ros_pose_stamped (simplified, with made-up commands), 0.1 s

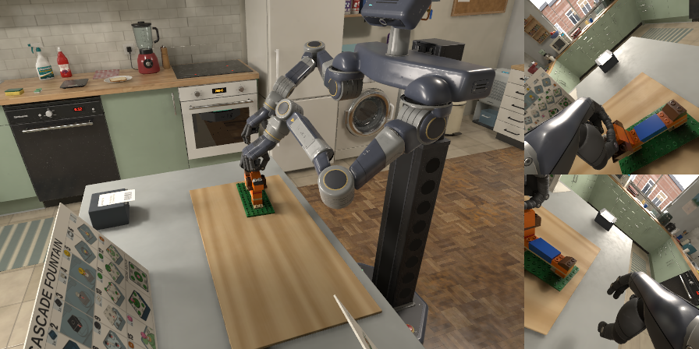R 401 -300 132, 0 0 -100, 100 -8 0, 51, tips 15 14 124, 24 80 126, 6 79 125, -10 40 66, -21 39 59. L 488 -51 134, 1 -1 -100, -100 8 -1, 0, tips 17 -41 105, 19 -52 106, 7 -44 68, -10 -41 60, -21 -40 55. Base. Camera 767 972 699, -25 -84 -47, -95 30 -3
right_pose: {position: {x: 0.4012, y: -0.3003, z: 0.1322}, orientation: {x: 0.734, y: 0.679, z: -0.002, w: 0.000}}
right_gripper: {position: 0.0505}
right_thumb: {thumb_x: 0.0152, thumb_y: 0.0140, thumb_z: 0.1241}
right_index: {index_x: 0.0238, index_y: 0.0795, index_z: 0.1257}
right_middle: {middle_x: 0.0064, middle_y: 0.0794, middle_z: 0.1249}
right_ring: {ring_x: -0.0097, ring_y: 0.0404, ring_z: 0.0656}
right_little: {little_x: -0.0213, little_y: 0.0385, little_z: 0.0593}
left_pose: {position: {x: 0.4881, y: -0.0513, z: 0.1340}, orientation: {x: 0.679, y: -0.734, z: 0.007, w: 0.003}}
left_gripper: {position: 0.0000}
left_thumb: {thumb_x: 0.0173, thumb_y: -0.0413, thumb_z: 0.1049}
left_index: {index_x: 0.0193, index_y: -0.0525, index_z: 0.1058}
left_middle: {middle_x: 0.0067, middle_y: -0.0440, middle_z: 0.0677}
left_ring: {ring_x: -0.0103, ring_y: -0.0411, ring_z: 0.0603}
left_little: {little_x: -0.0214, little_y: -0.0404, little_z: 0.0548}
base: {forward: 0.0000, left: 0.0000, turn_left: 0.000}

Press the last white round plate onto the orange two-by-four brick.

right_pose: {position: {x: 0.4020, y: -0.3003, z: 0.1318}, orientation: {x: 0.734, y: 0.679, z: -0.002, w: 0.000}}
right_thumb: {thumb_x: 0.0153, thumb_y: 0.0135, thumb_z: 0.1241}
right_index: {index_x: 0.0239, index_y: 0.0799, index_z: 0.1257}
right_middle: {middle_x: 0.0063, middle_y: 0.0795, middle_z: 0.1248}
right_ring: {ring_x: -0.0097, ring_y: 0.0404, ring_z: 0.0652}
right_little: {little_x: -0.0208, little_y: 0.0386, little_z: 0.0591}
left_pose: {position: {x: 0.4871, y: -0.0504, z: 0.1259}, orientation: {x: 0.679, y: -0.734, z: 0.001, w: 0.004}}
left_thumb: {thumb_x: 0.0183, thumb_y: -0.0463, thumb_z: 0.1032}
left_index: {index_x: 0.0203, index_y: -0.0475, index_z: 0.1048}
left_middle: {middle_x: 0.0067, middle_y: -0.0440, middle_z: 0.0647}
left_ring: {ring_x: -0.0103, ring_y: -0.0421, ring_z: 0.0591}
left_little: {little_x: -0.0214, little_y: -0.0414, little_z: 0.0528}
base: {forward: 0.0000, left: 0.0001, turn_left: 0.000}
